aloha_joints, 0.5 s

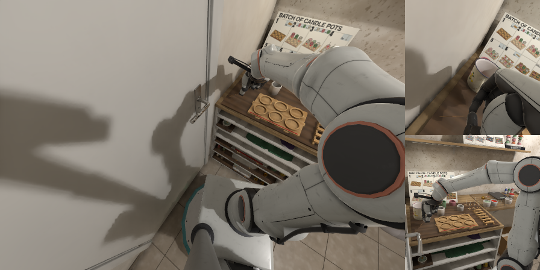R joints -9 -3 118 -28 32 36, 614 80 76, 6 16 -99, 95 -32 1, 0, tips 24 57 155, 27 75 157, 9 62 95, -14 59 85, -30 57 77. Torso joints 377. Camera 7 171 578, 50 11 -86, 21 -98 0
[-0.150, -0.045, 2.068, -0.481, 0.563, 0.636, 0.00, 0.024, 0.057, 0.155, 0.027, 0.075, 0.157, 0.009, 0.062, 0.095, -0.014, 0.059, 0.085, -0.030, 0.057, 0.077, 0.377]

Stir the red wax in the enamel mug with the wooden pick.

[-0.078, -0.018, 2.163, -0.434, 0.404, 0.632, 0.00, 0.024, 0.060, 0.153, 0.027, 0.071, 0.155, 0.009, 0.062, 0.096, -0.015, 0.059, 0.084, -0.030, 0.057, 0.077, 0.377]
